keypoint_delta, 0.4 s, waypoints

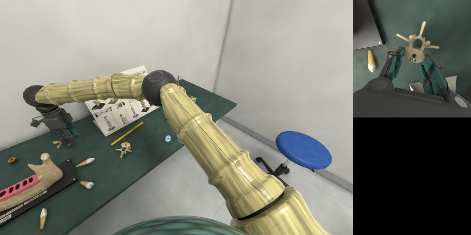R -526 499 443, 0 100 0, -27 0 96, 46. Base. Head -6 40. Camera 572, 0 65 76, 100 0 0

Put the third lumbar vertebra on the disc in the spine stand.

R577357498479500507520500492 B500500500
